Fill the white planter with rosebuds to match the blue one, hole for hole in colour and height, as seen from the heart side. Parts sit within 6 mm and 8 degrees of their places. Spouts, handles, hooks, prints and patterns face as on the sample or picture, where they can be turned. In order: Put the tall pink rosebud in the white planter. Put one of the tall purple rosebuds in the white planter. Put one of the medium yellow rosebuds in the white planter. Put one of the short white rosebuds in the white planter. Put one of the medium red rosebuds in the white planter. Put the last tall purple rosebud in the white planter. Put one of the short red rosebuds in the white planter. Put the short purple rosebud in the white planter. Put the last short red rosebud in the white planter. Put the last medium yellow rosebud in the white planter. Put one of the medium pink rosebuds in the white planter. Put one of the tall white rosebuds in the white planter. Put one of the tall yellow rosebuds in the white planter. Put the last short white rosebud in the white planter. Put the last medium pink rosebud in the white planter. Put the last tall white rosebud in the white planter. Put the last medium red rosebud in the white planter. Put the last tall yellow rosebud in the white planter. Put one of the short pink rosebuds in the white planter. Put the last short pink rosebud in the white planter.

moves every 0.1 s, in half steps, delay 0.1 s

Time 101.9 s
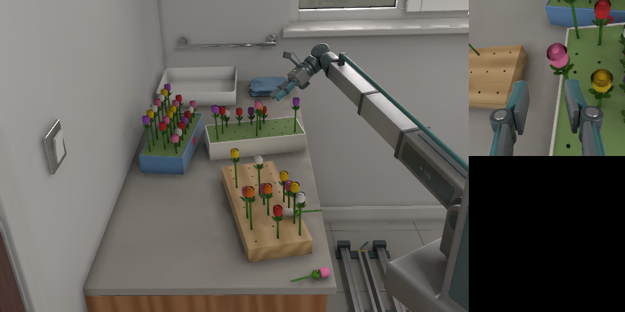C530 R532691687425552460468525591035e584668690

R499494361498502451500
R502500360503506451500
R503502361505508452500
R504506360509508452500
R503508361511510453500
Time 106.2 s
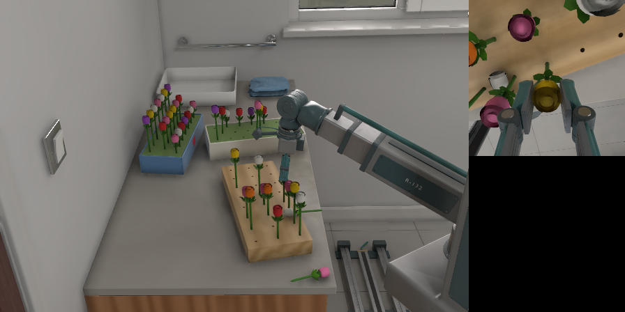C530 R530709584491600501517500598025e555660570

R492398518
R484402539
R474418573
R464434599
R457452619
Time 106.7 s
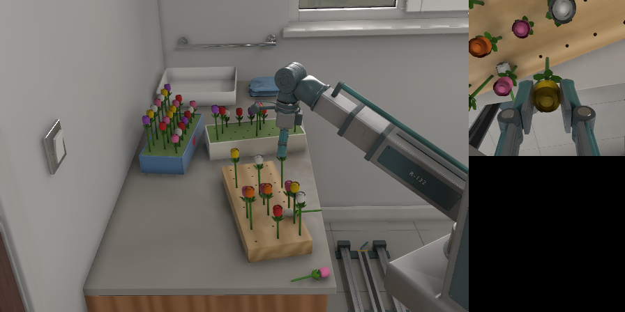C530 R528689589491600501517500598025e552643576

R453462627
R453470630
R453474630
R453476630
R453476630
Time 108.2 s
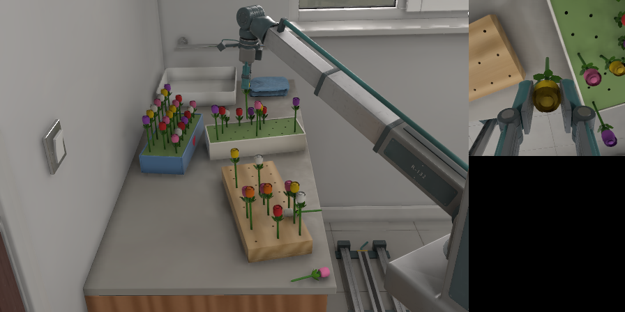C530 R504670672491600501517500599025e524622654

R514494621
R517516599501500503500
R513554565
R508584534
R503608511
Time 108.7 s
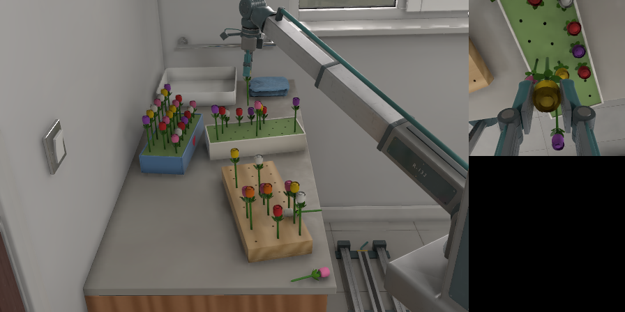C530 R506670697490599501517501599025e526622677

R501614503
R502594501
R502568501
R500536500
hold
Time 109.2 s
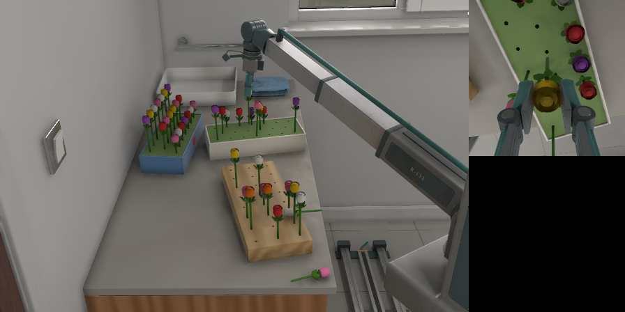C530 R507691698490599502517500599025e527641678

hold
hold
R496508500
R491516499
R491524499
R496526500
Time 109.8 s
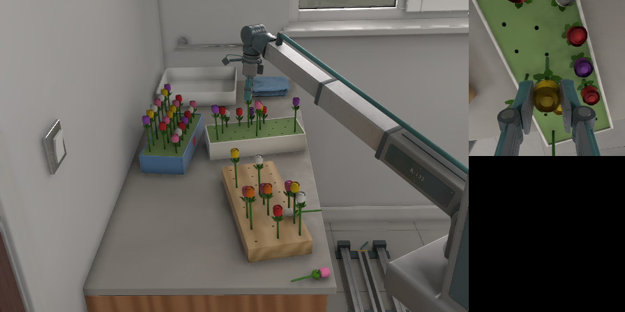C530 R506694698490599502517500599025e526644678

R500532500
R500538500
R500542500
R500540500
R500534500
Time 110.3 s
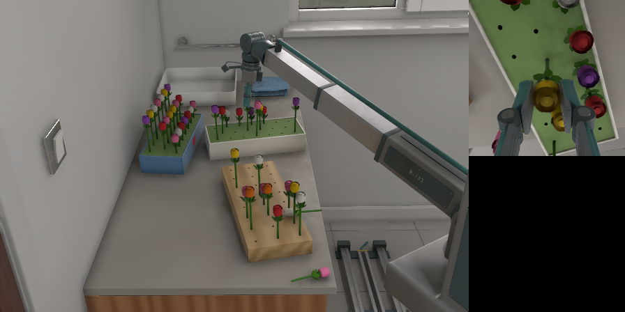C530 R505701698490599502517500599025e526650678

R500528500
R500518500
hold
hold
R500502500500502500509
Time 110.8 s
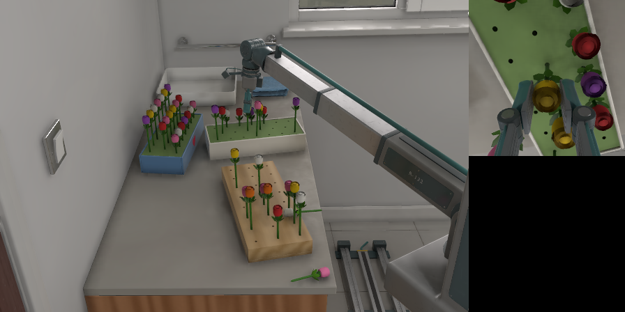C530 R506706698490599502517500599025e526655677

hold
hold
hold
hold
hold
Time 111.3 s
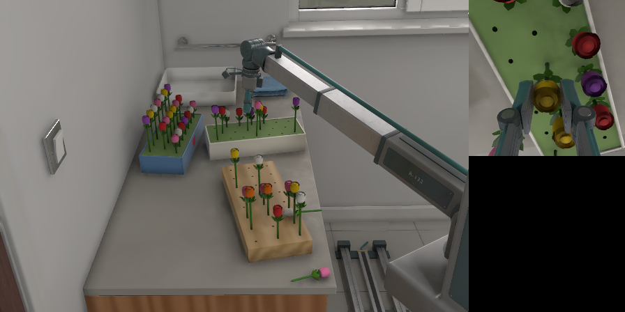C530 R506706698490599502518500598028e526655677

hold
hold
R500496500
R500486500
R500466500
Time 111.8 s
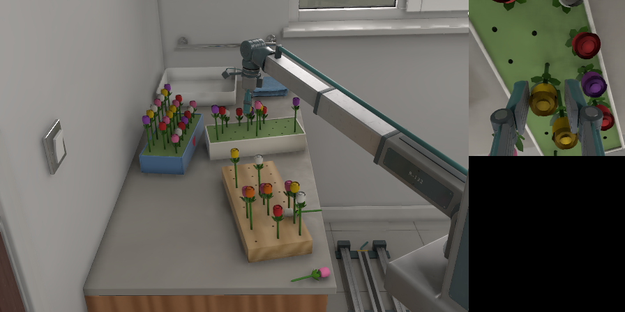C530 R505706698490599502518500598034e526655677

R502436497
R506410490
R512402463500498500500
R517412434500496500500
R524440398498494499500
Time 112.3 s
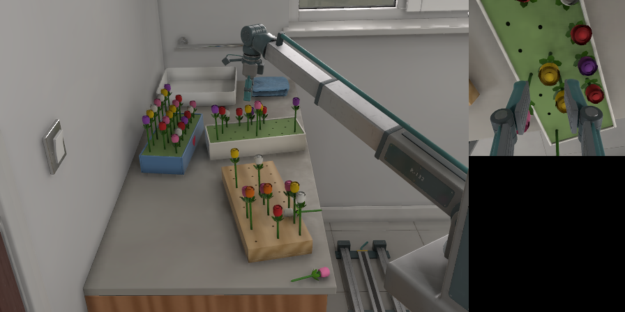C530 R507691695490599502518500598034e526643676

R527464377499494497500
R531486366499494497500
R531498361501492498500
R529508360500492500500
R529512360500492500500
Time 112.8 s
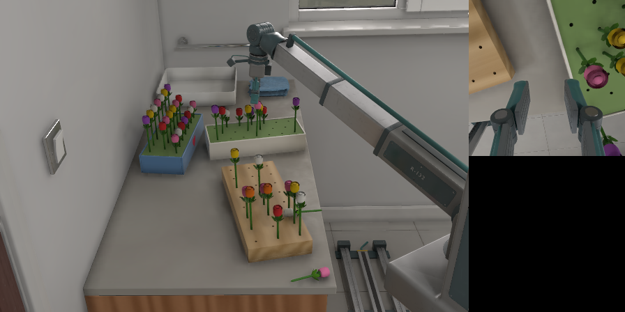C530 R512685668491600502513500599034e532636652

R529514360498492499500
R529516360498490499500
R529516360498490499500
R530516363498490499500
R530514363498492499500
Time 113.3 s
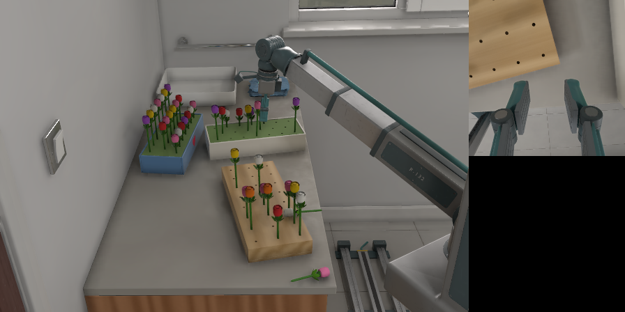C530 R518688639491600501506500600034e539640624

R530514363500492500500
R529514360500494500500
R529512360500494500500
R531508361
R531506361
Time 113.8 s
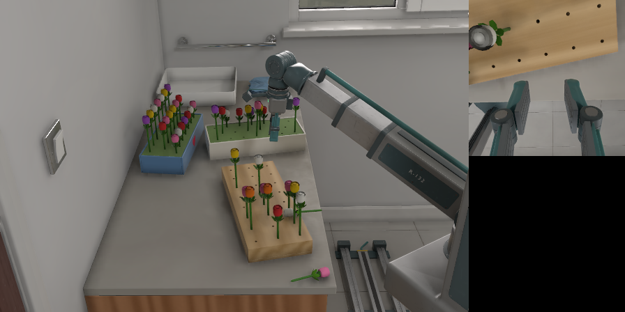C530 R524691609491600501501499600034e547643597

R531504361
R531504361
R530504367
R527508380
R521516411
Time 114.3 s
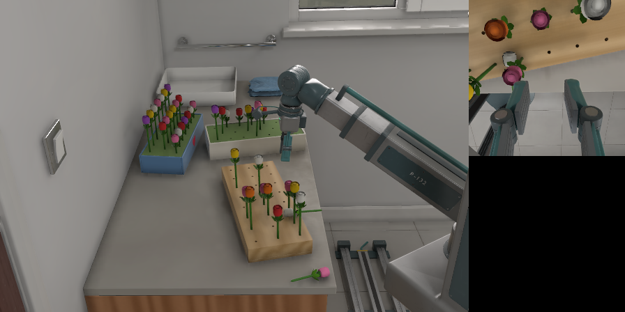C530 R531691580491600501500499600034e554645570

R513522445
R506518473
hold
hold
hold
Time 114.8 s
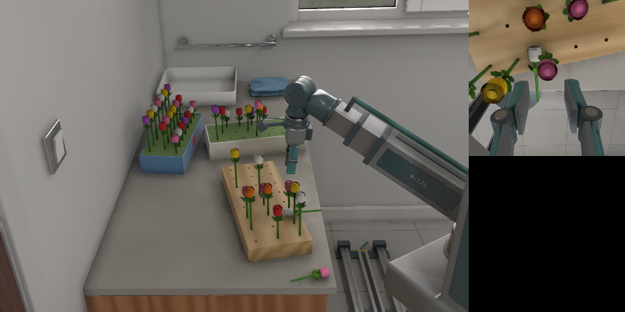C530 R533695570491600501500499600034e558649559

hold
R499514502
R499530502
R499546502
R497554501
R498556499
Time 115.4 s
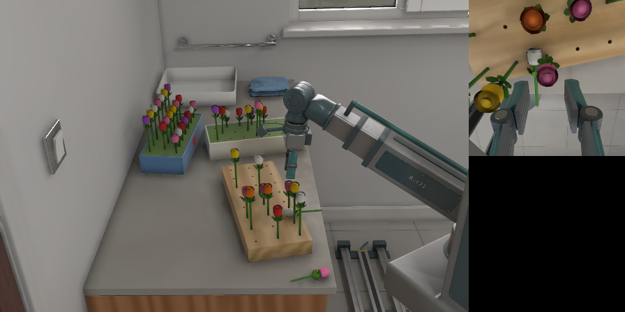C530 R533700570491600500500500600034e558652559

R498554499
R500546500
R500536500
R500522500
R500512500
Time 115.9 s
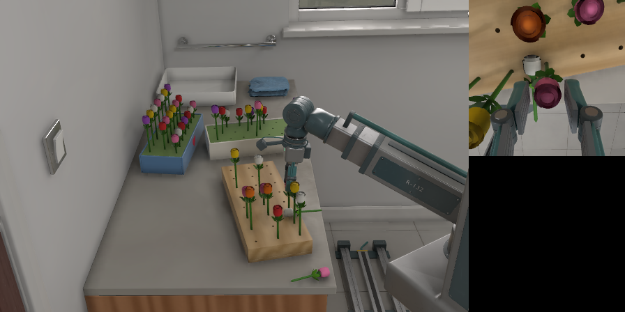C530 R533710570491600500500500600034e558661559

hold
hold
R500500500500500500489
hold
hold
hold
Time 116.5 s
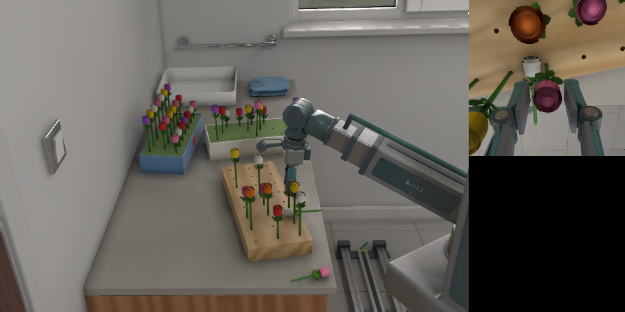C530 R533711570491600500500500600030e558662559

R500498500
R500486500
R500470500500500500497
R500444500
R498424503
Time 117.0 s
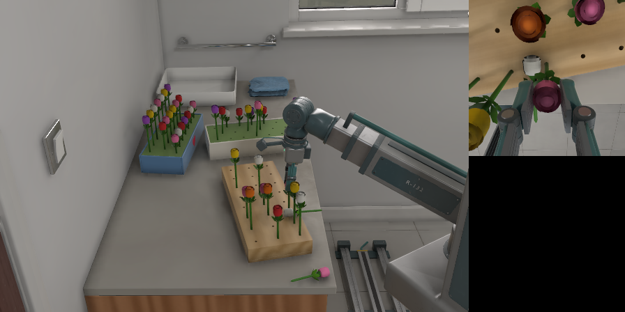C530 R533709570491600500500500600025e558661559

R495422518
R490434538
R478454570
R470470600
R464482620
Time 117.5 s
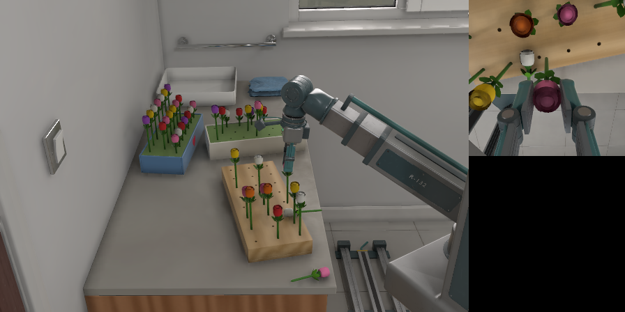C530 R531695575491600500500500600025e556649564

R462490630500502500500
R461494632500504500500
R461496632
R459498631500506500500
R459498631502506501500
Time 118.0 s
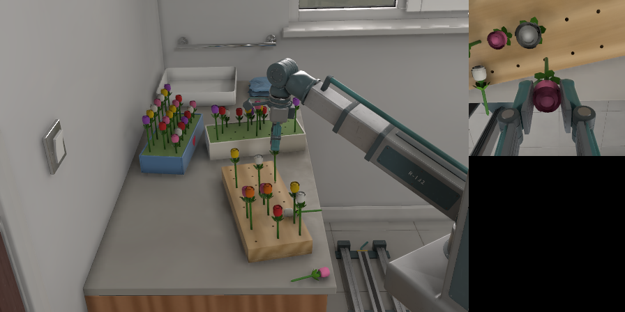C530 R523692602491600500502501600025e547645588

R459498631502508501500
R460498629502508501500
R459496631502508501500
R459496631502508501500
R459496631502506501500
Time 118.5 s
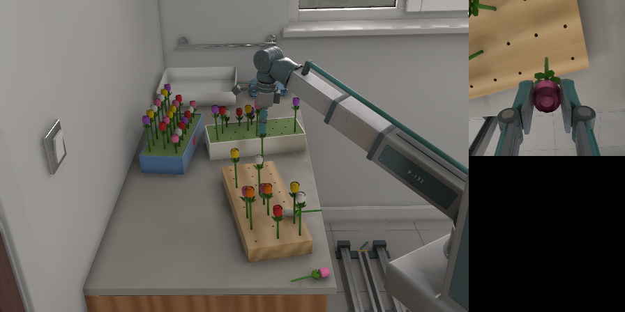C530 R515692630491600500507500600024e537643614

R459496631502508501500
R458494630
R459492631502508501500
R458494630500506500500
R459494631500508500500
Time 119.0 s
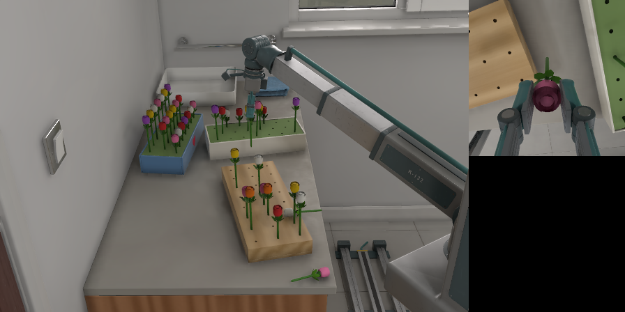C530 R506690658490600501512500599024e528641640

R458494630
R459494628502506501500
R461500621
R466508607502504501500
R474518577
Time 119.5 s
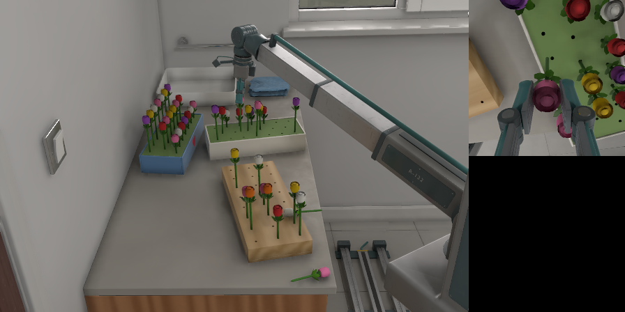C530 R498689686490600502517500599024e519640666

R485522547
R495516520
R499508506
hold
hold
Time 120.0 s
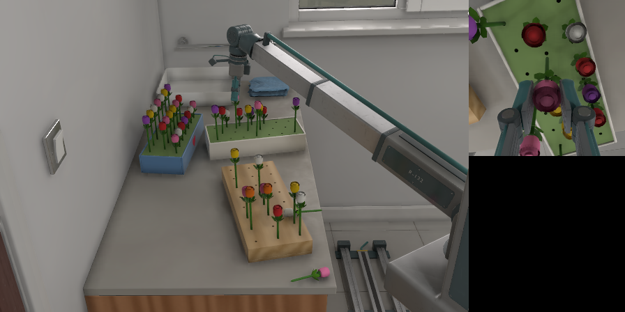C530 R494693696490599502518500598024e515642676

R496508500
R491516499
R491522499
R495526501
R499532502
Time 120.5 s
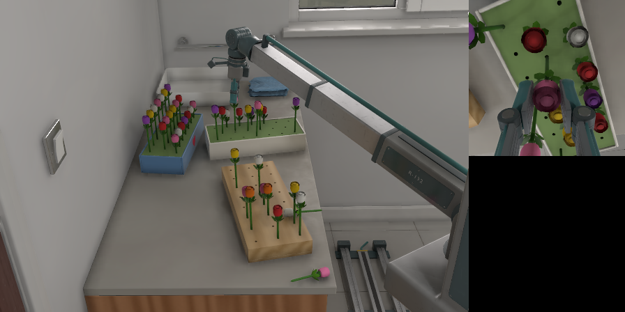C530 R493695696490599502518499598024e514644676

R500536500
R500540500
R500540500
R500536500
R500530500
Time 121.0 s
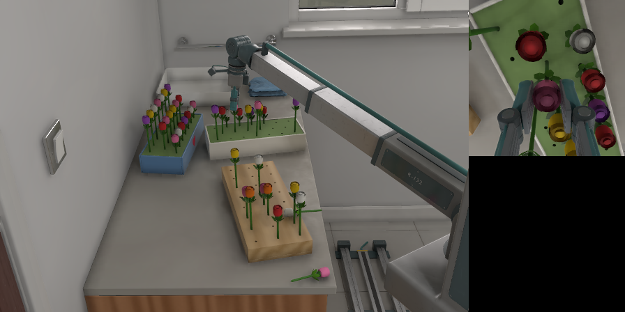C530 R493703696490599502518499598024e514651676

R500518500
hold
hold
R500504500498500499510
hold
hold
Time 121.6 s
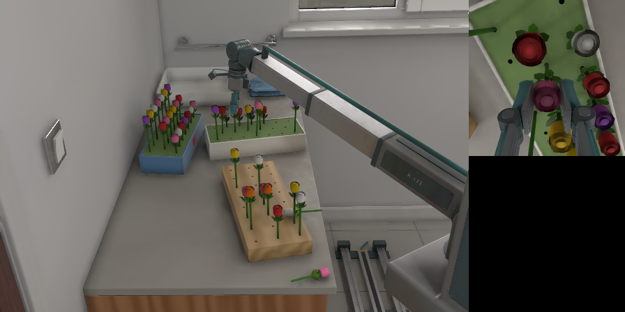C530 R493706696490599502518499598024e514654676

R500502500
hold
hold
R500492500
R500480500
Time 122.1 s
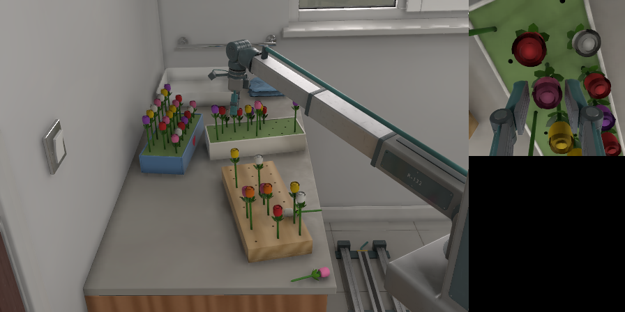C530 R493706696490600502518500598035e514655676

R503458495
R507434488
R513426466
R521432436
R527450405
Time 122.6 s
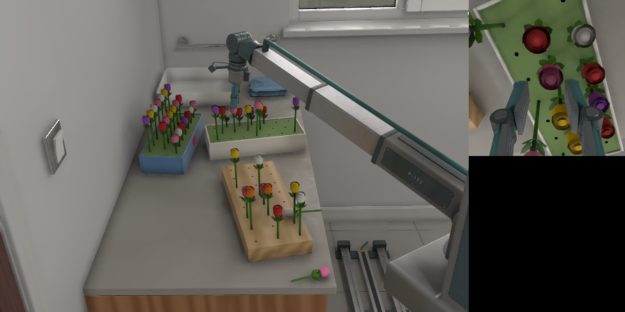C530 R494697694490600502518500598035e515646675

R530470383
R530484372
R527494368
R525498367
R524498369498500499500
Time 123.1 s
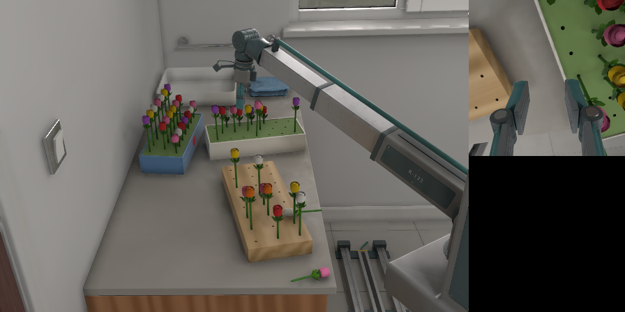C530 R500690671490599502518500598035e521641652

R523498368
R523498368
R521498367
R521498367
R521496367
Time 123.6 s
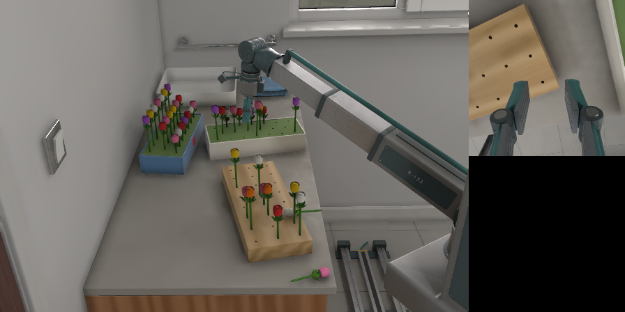C530 R504689643491600502518500598035e527641625

R521496367
R523496368
R524496366499500497500
R523498371
R521504378
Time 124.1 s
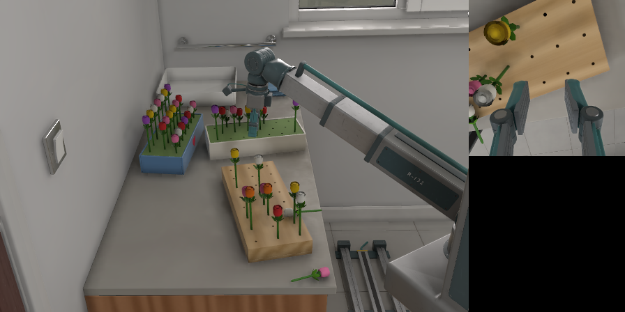C530 R509689614491600502518500598035e533641599

R516512403
R512518435
R505520466
hold
hold
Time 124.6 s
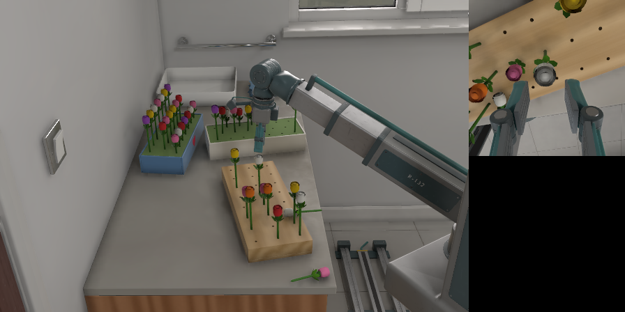C530 R512691595492600502518500598035e536644582

hold
hold
R497514501
R497528501
R496542500
R497546501
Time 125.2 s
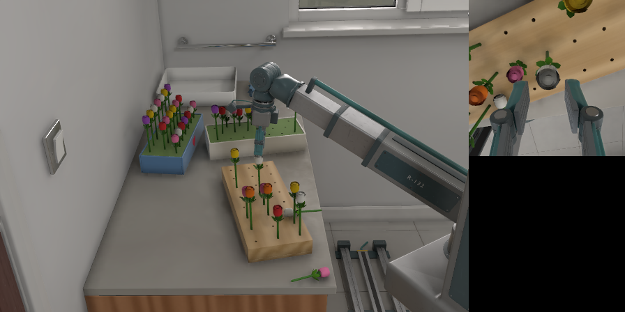C530 R512693595492600501518500598035e536646581

R497542501
R499534502
R500522500
R500512500
hold
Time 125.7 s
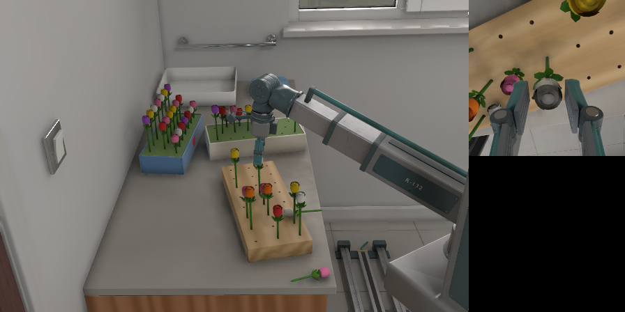C530 R511702595492600501518500598035e536653581

hold
R500500500500500500488
hold
hold
hold
hold
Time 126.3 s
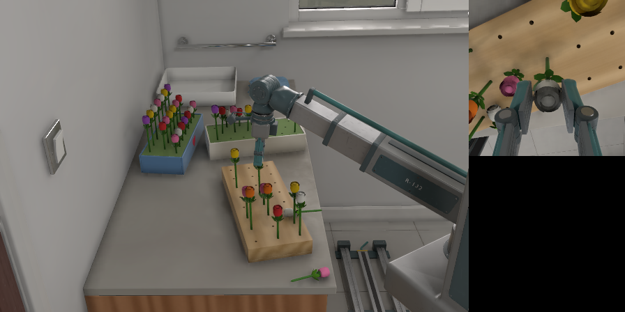C530 R511702595492600501518500598025e536654581

hold
R500498500500500500497
R500486500
R500470500
R500442500
R498420503
R497410517
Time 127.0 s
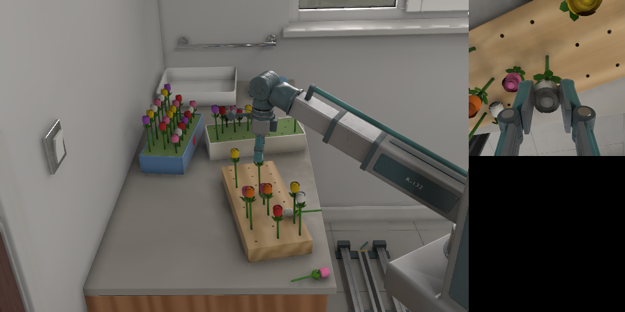C530 R511698595492600502518500598025e536650581

R496414535
R493434568
R488454597499500502500
R487474619
R486484630
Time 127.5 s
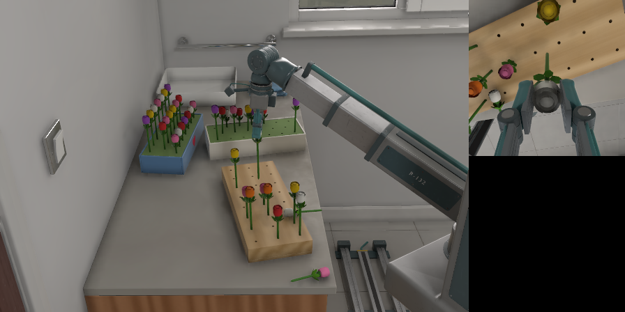C530 R510682604491600501518500598025e534635590

R487490631
R486492633
R486494633502500501500
R486494633
R485494632
